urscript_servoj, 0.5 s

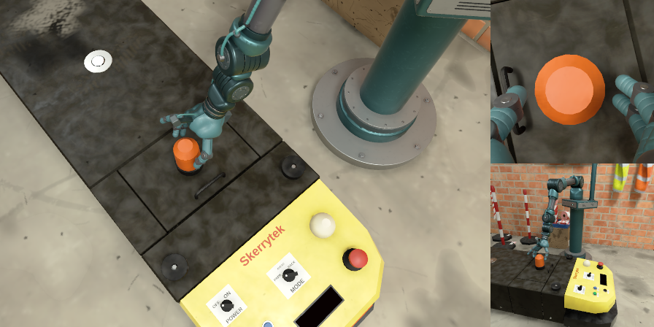R joints -32 91 73 -1 -17 88, 636 383 400, 46 29 -84, 55 -84 1, 87, tips 0 -55 144, 35 93 137, 12 50 147, -12 50 147, -35 93 137. Camera 482 829 1350, 0 -40 -92, -100 -6 3
servoj([-0.5510, 1.5820, 1.2824, -0.0113, -0.2959, 1.5414])
rq_move(78)
set_thumb([0.000, -0.055, 0.144])
set_index([0.035, 0.093, 0.137])
set_middle([0.012, 0.050, 0.147])
set_ring([-0.012, 0.050, 0.147])
set_little([-0.035, 0.093, 0.137])

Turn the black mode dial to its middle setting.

servoj([-0.6229, 1.4279, 1.5279, -0.0849, -0.4074, 1.3526])
rq_move(77)
set_thumb([0.000, -0.054, 0.144])
set_index([0.035, 0.103, 0.128])
set_middle([0.012, 0.053, 0.147])
set_ring([-0.012, 0.052, 0.147])
set_little([-0.035, 0.102, 0.130])
